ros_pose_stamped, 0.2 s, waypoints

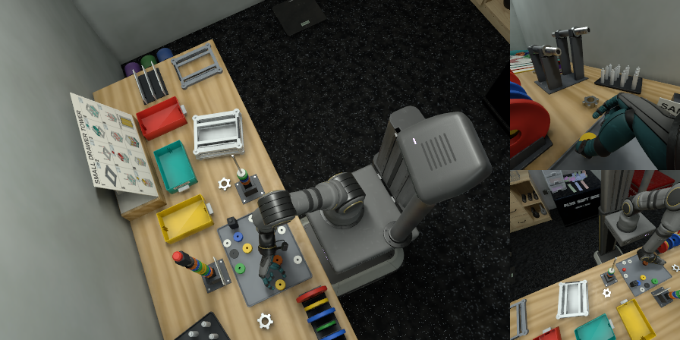R 366 121 807, -26 65 -71, 93 36 0, 30, tips 13 10 105, 13 69 106, 5 37 62. Base. Camera 290 330 2268, -1 -40 -92, -91 38 -16
pose: {position: {x: 0.3661, y: 0.1206, z: 0.8072}, orientation: {x: -0.522, y: -0.763, z: -0.213, w: 0.316}}
gripper: {position: 0.0300}
thumb: {thumb_x: 0.0128, thumb_y: 0.0101, thumb_z: 0.1047}
index: {index_x: 0.0126, index_y: 0.0688, index_z: 0.1058}
middle: {middle_x: 0.0054, middle_y: 0.0366, middle_z: 0.0619}
base: {forward: 0.0000, left: 0.0000, turn_left: 0.000}

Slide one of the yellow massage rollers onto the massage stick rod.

pose: {position: {x: 0.3640, y: 0.1244, z: 0.7832}, orientation: {x: -0.521, y: -0.763, z: -0.215, w: 0.317}}
gripper: {position: 0.0304}
thumb: {thumb_x: 0.0125, thumb_y: 0.0096, thumb_z: 0.1047}
index: {index_x: 0.0126, index_y: 0.0690, index_z: 0.1058}
middle: {middle_x: 0.0055, middle_y: 0.0367, middle_z: 0.0618}
base: {forward: 0.0002, left: 0.0001, turn_left: 0.000}
